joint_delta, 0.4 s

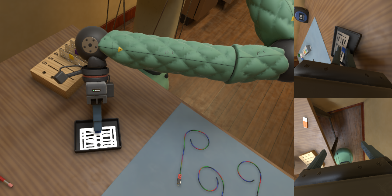R joints 64 32 -50 97 68 -116 52, 822 -169 238, 0 0 -100, 0 -100 0, 110. L joints 50 55 -69 116 25 -98 13, 739 363 29, 44 48 -76, -52 -56 -65, 15. Torso joints 738. Camera 953 579 581, -55 -25 -80, -60 79 16

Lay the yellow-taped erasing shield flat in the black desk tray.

L498499499506498495504500
